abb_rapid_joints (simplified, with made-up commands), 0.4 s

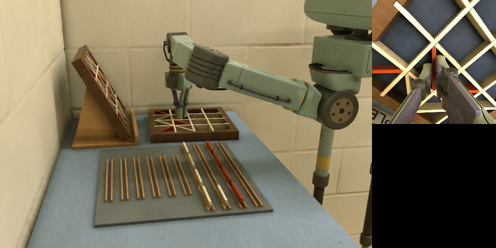R joints 6 108 87 96 70 93 46, 510 -420 862, -3 5 -100, -52 85 5, 5. Torso joints 561. Base. Camera 956 851 1281, -33 -89 -32, -94 34 0
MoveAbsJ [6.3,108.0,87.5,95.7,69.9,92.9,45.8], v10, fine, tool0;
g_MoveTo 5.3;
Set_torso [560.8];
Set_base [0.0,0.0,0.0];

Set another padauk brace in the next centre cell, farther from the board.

MoveAbsJ [6.3,107.9,87.5,95.8,69.9,92.8,45.8], v10, fine, tool0;
g_MoveTo 20.3;
